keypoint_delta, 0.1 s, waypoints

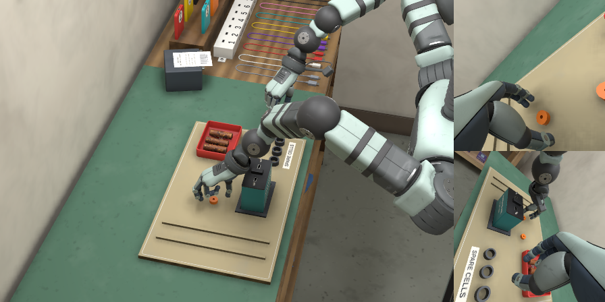R 163 1238 1557, 1 100 -1, -75 0 -66, 13, tips 12 22 104, 13 57 106, 6 37 62, -8 34 55. L -5 1345 1351, 0 100 1, 99 0 11, 55, tips 13 -5 105, 20 -73 105, 5 -72 105, -8 -34 55. Base. Camera 2236, 1 66 75, 100 -2 0

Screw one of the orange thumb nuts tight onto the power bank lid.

R501500500502500504496500497t500501500i500500500m500499500r500500499 L500511500482500497518500501t500490500i500511500m500510500r500499499 B501501500
